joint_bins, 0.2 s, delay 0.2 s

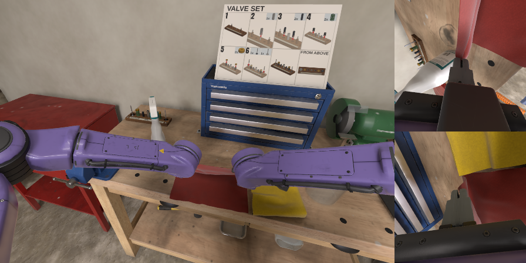R joints 131 17 49 107 -85 -67 29, 581 -75 978, 66 -10 -75, -74 12 -66, 2. L joints 120 33 58 109 -90 -89 13, 592 168 973, 64 29 -71, -77 16 -62, 2. Torso joints 703. Base. Head 10 35. Camera 137 16 1437, 81 14 -57, 18 -98 0

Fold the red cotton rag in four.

130 121 124 140 118 121 155 0 124 140 127 145 108 133 140 0 127 128 128 128 128 128
